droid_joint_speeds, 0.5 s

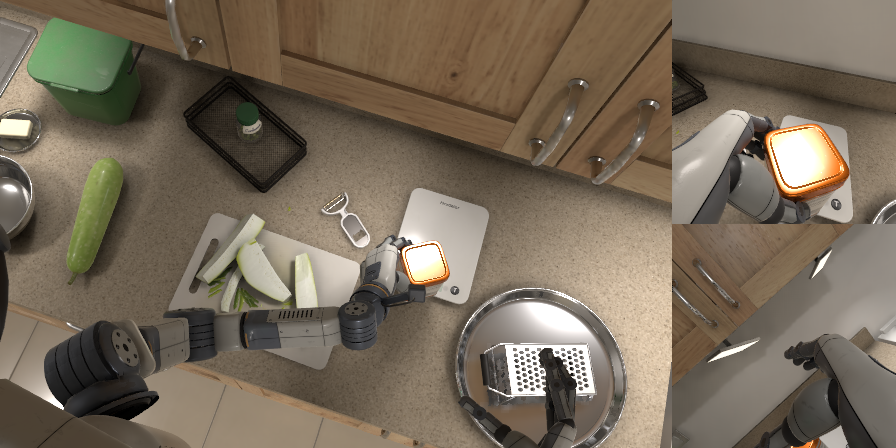R joints 29 26 -8 107 -98 53 -135, 498 -48 457, -1 99 -14, 99 3 13, 96, tips 15 -12 123, 21 106 124, 4 106 125, -13 107 122, -28 104 102. L joints 17 12 -26 89 152 73 -61, 552 192 145, 64 -17 -75, -25 -97 1, 68, tips 15 -4 125, 20 -88 125, 4 -87 126, -12 -84 122, -27 -84 109. Torso joints 818. Camera 231 -29 1281, 19 30 -93, 89 -46 4

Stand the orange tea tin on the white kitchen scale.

[0.00, 0.00, 0.00, 0.00, 0.00, 0.00, 0.00, 0.00, 0.000, 0.000, 0.000, 0.000, 0.000, 0.000, 0.000, 0.000, 0.000, 0.000, 0.000, 0.000, 0.000, 0.000, 0.000, 0.50, 0.02, 0.22, -0.88, 0.26, -0.63, -0.28, 0.45, 0.000, 0.000, 0.000, 0.000, 0.000, 0.000, 0.000, 0.000, 0.000, 0.000, 0.000, 0.000, 0.000, 0.000, 0.000, -0.001]
